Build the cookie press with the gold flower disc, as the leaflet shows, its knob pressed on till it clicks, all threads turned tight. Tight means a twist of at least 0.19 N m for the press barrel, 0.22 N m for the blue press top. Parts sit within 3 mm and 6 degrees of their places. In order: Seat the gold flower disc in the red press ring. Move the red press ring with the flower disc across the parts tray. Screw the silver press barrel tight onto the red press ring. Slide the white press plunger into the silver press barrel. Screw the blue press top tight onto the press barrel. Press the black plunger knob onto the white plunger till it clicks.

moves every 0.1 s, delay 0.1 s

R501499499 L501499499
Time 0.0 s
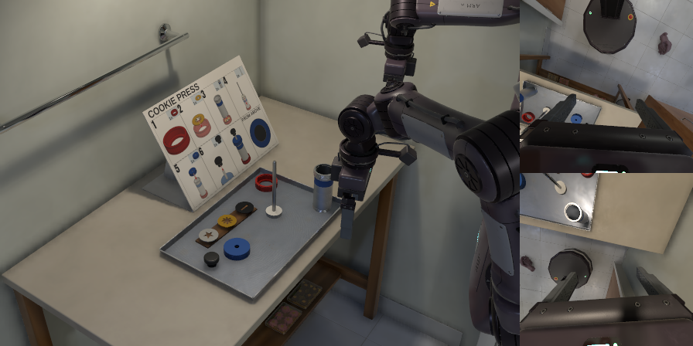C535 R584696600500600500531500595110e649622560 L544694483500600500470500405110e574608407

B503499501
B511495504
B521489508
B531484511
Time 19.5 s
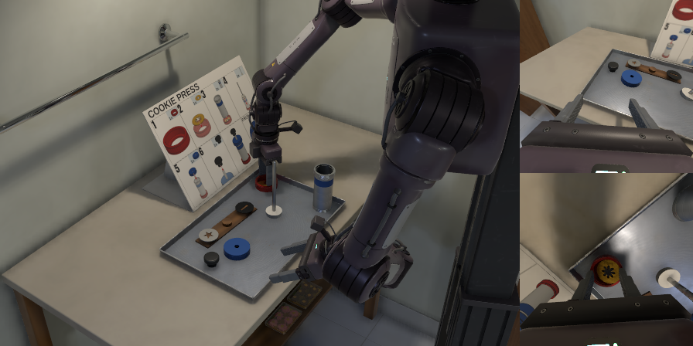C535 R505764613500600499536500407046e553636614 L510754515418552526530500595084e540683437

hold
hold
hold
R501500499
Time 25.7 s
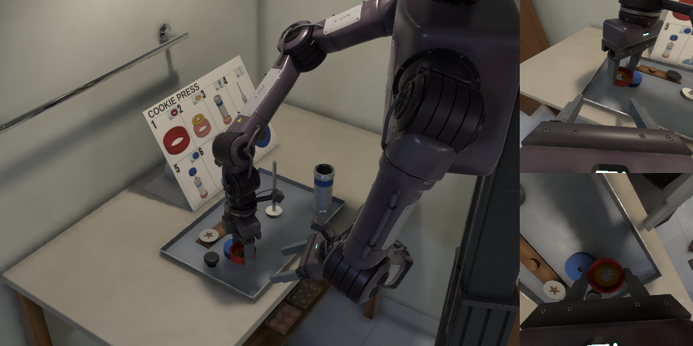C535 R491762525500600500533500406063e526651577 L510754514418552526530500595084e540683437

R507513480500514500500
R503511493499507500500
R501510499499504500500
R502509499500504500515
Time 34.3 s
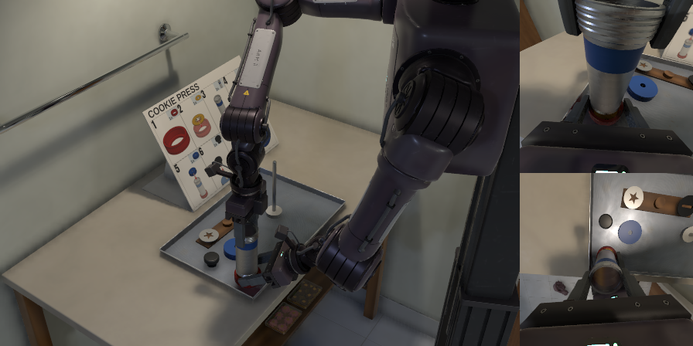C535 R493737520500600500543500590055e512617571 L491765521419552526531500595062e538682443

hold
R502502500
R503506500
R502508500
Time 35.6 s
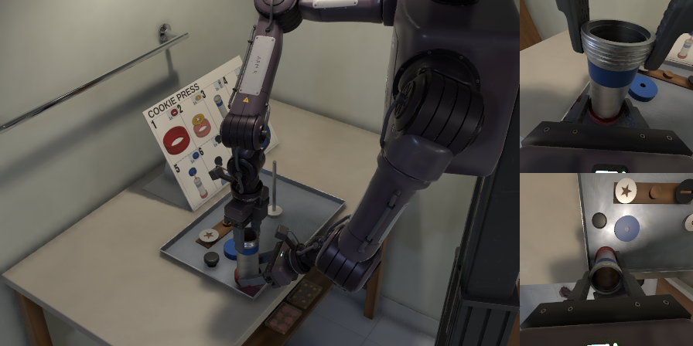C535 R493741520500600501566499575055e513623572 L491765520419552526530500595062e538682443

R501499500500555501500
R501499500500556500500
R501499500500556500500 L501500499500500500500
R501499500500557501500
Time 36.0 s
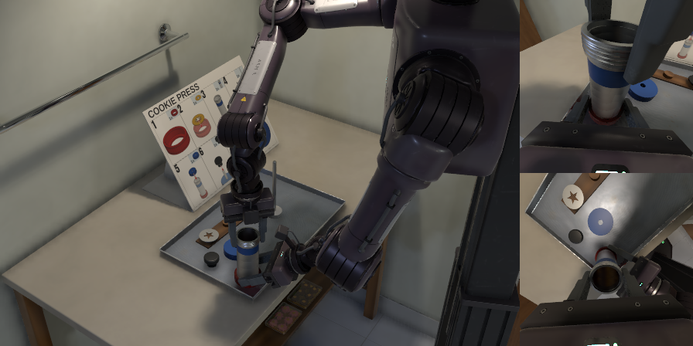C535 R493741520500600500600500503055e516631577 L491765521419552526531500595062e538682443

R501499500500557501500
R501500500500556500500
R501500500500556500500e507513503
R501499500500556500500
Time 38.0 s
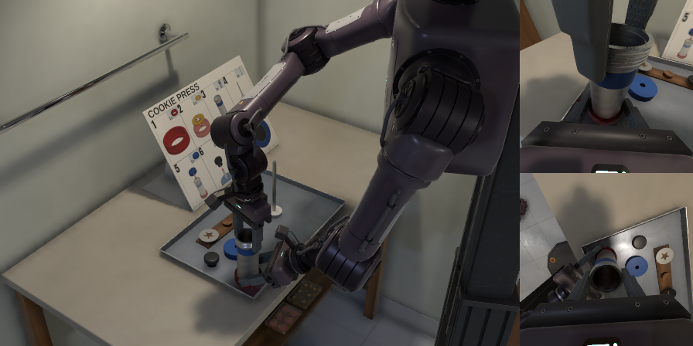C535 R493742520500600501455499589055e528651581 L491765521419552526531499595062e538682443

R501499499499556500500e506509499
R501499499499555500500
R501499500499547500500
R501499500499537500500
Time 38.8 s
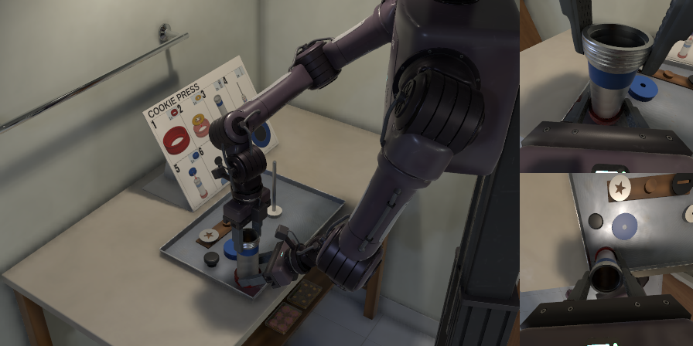C535 R493742520500600500566500576055e537663578 L491765520418552526531500595062e538682443

R501499500500501500500
hold
hold
R501500500500500500511
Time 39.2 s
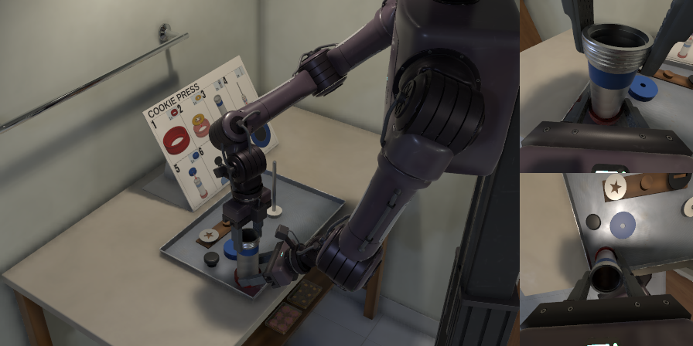C535 R493742520500600500567500575055e537663578 L491765520418552526531500595062e538682443

hold
hold
hold
hold
R501499499
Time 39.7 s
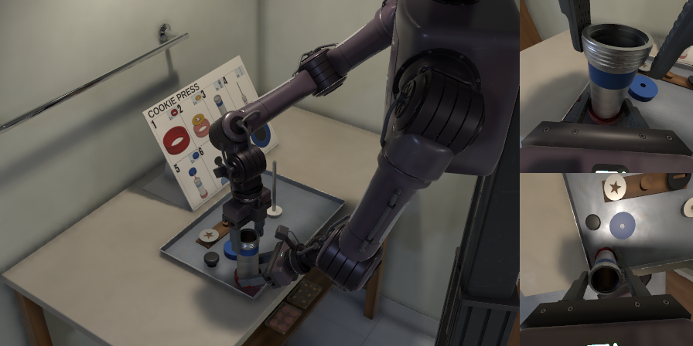C535 R493742520500600500567500574066e537663578 L491765520419552526531499595062e538682443

R501499499500498500500
R501499499500487500500
R501499499500474500500e490488503
R501499499500459501500e482477507
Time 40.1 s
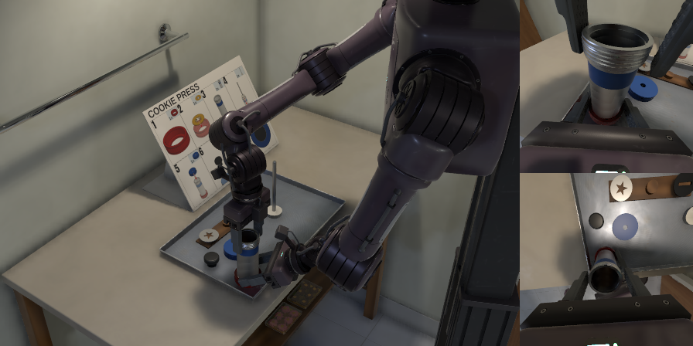C535 R493742520500600500550500586066e535661579 L491765520419552526530500595062e538682443

R500499499500448501500e476469507
R501499500501443500500
R501499501501442500500e486481501
R501499499500441499500
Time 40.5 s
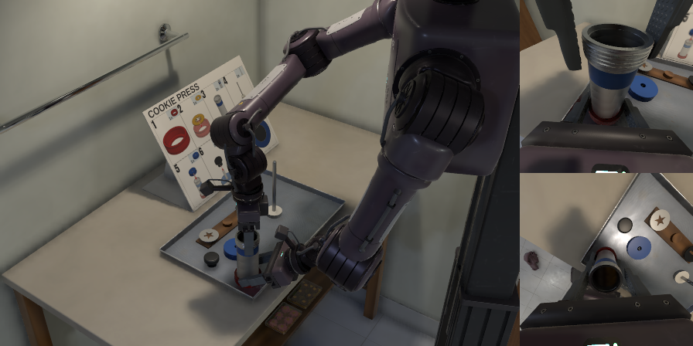C535 R493742520499600501470499595066e527651581 L491765520419552526530499595062e538682443

R501499500500442499500
R501499500500442500500
R501499500500442500500e490483498
R501499499500442500500
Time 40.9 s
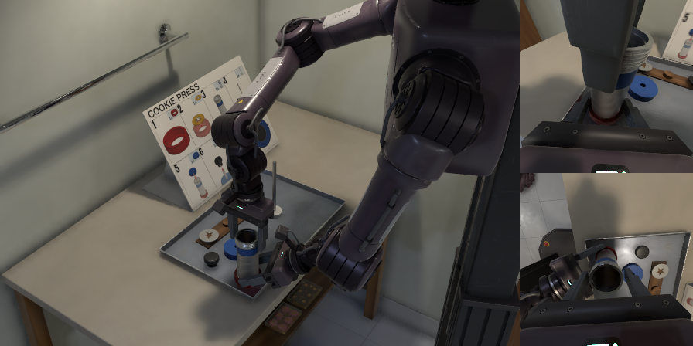C535 R493742520500600500407500537066e523644581 L491765520419552526530500595062e538682443

R501499499500442500500
R501499499500442500500
R501499499500442500500
R501499500500442500500
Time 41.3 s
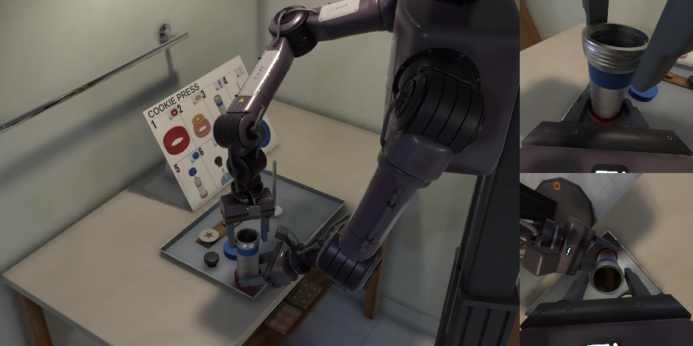C535 R493742520500600500412500452066e520637579 L491765520419552526530499595062e538682443

R501499500500441500500
R501499499500441500500
R501499499500442500500
R501499499500442500500
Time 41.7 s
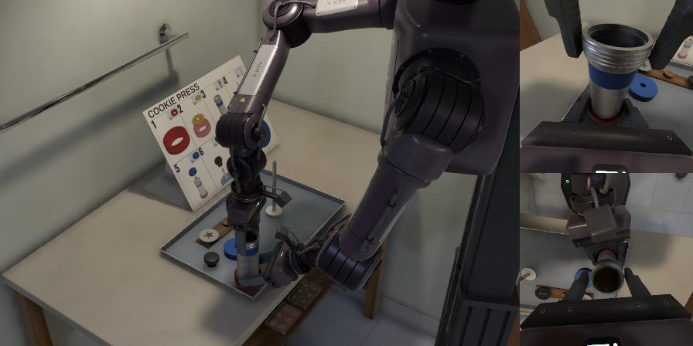C535 R493742520500600500482500402066e516631577 L491765520419552526530499595062e538682443

R501499500500442500500e491480488
R500499500500442500500e493484490
R500499500500442500500e497493495
R502500499500442500500e499498498
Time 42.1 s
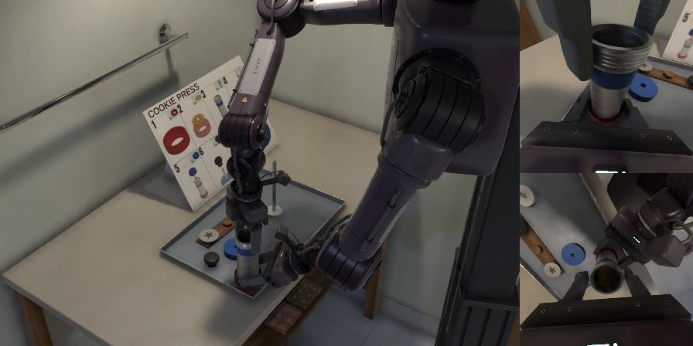C535 R493742520500600500565500424066e513624573 L491765520419552526530499595062e538682443

R501499500500442500500e499498498
R501499500500441500500e500501500
R501499500500441500500e501502502
R501500500500442500500e500502499
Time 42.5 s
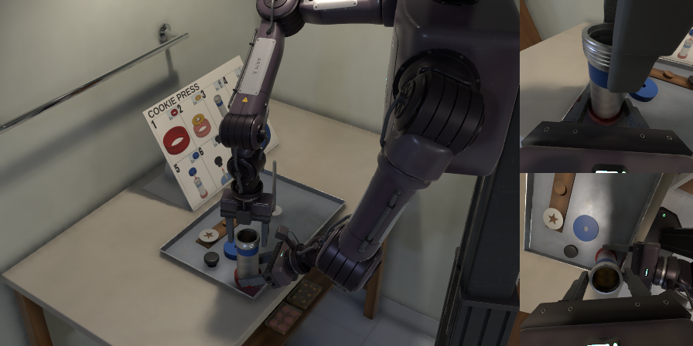C535 R493741520500600500600500503066e513624573 L491765520419552526530499595062e538682443

R501499499500444500500e498495496
R501499499500454500500
R501499500500466500487
R500499500500482500500
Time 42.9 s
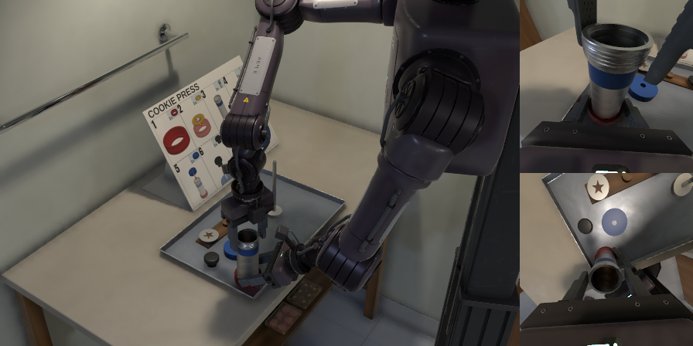C535 R493741520500600500575500566066e512621571 L491765520419552526530499595062e538682443

hold
R501500500
R501500500500500500500
R502500500500500500496
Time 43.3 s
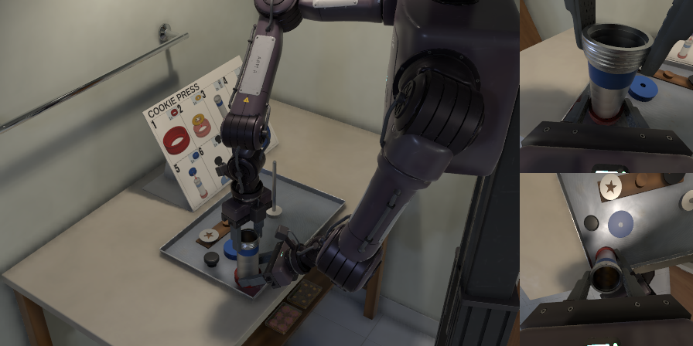C535 R493741520500600500571500570055e512620571 L491765520418552526531500595062e538682443

hold
hold
R501500500500513500500
R501500500500527500500
R501500500500541500500
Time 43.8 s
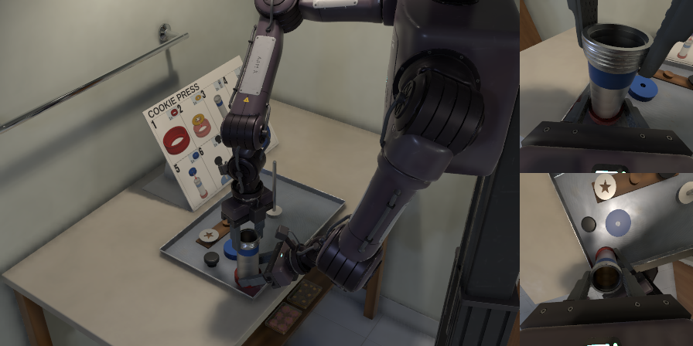C535 R493741520500600500584500554055e513622572 L491765520418552526531500595062e538682443

R501500500500553500500
R501500500500558500500
R501500500500558500500
R501500500500558500500
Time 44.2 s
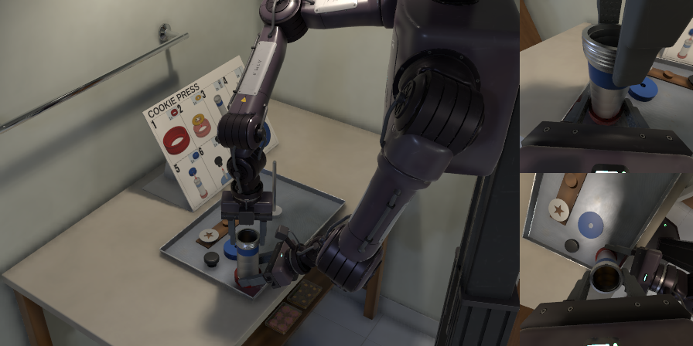C535 R493741520500600501597500474055e516630576 L491765520418551526531500595062e538682443

R501500500500559500500
R501500500500558501500
R501500500500558501500
R501500500500559500500
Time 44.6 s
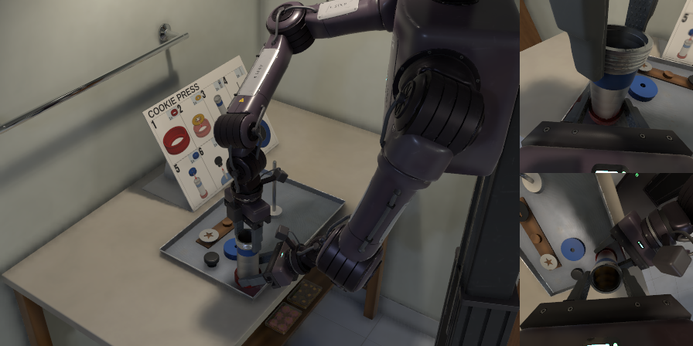C535 R493741520500600500541500409055e520639580 L491765520418551526531500595062e538682443

R501501500500559500500
R501501500500558500500
R501501500500558501500
R501501500501559500500
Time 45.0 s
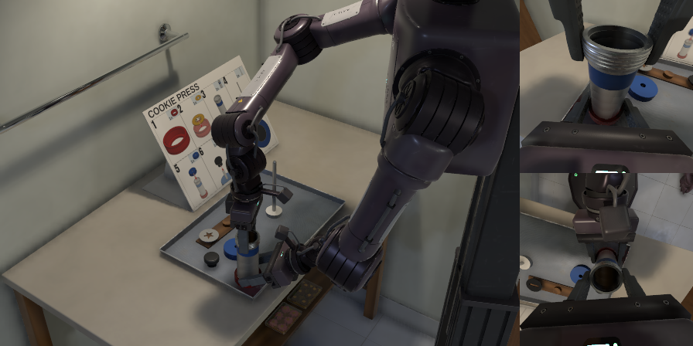C535 R493742520500600500455500411055e525646581 L491765520419552526531500595062e538682443

R501501500500559500500
R502501500500558500500e507512499
R502501500500558500500
R501501500500558500500e502504498
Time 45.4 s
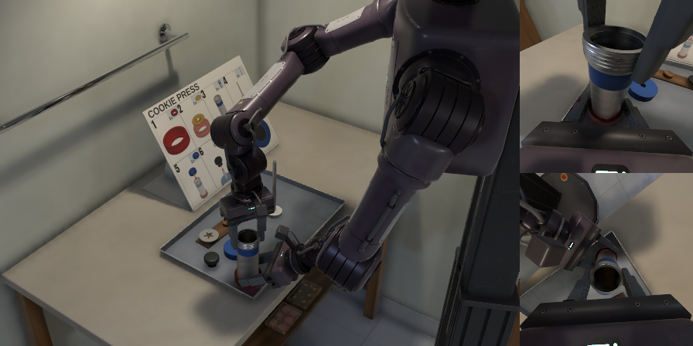C535 R493742520500600500402500478055e528652581 L491765520418552526531500595062e538682443

R501501500500559500500e499499498
R501501500500558500500e500500498
R501501500500558500500e499500499
R501501500500558500500e500501499
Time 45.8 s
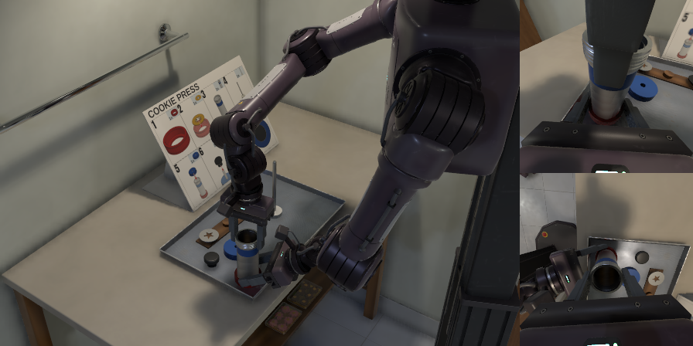C535 R493742520500600500421500562055e528652581 L491765520419552526531500595062e538682443

R501501500500559500500e500501499
R501501500501559500500e499500498
R501501500501557500500e499501498
R501501500501551501500
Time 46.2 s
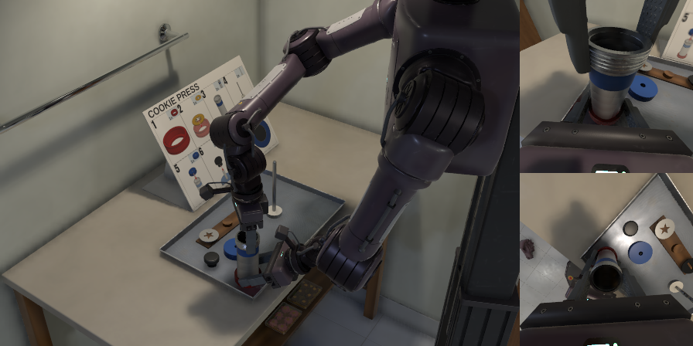C535 R493742520500600500498500600055e529652581 L491765520419552527531499595062e538682443

R501501500501544501500
R502501500500536500500
R502501500500530500500
R501501499500525500500
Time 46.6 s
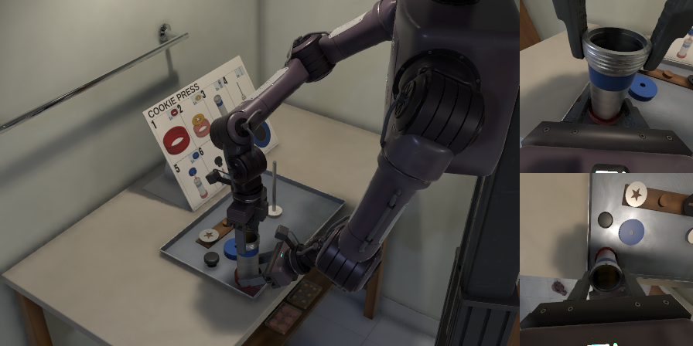C535 R493742520499600500551500586056e532656581 L491765521419552527531500595062e538682443

R501501499500520500500e516522491
R501501500500512500500e518523490
hold
hold
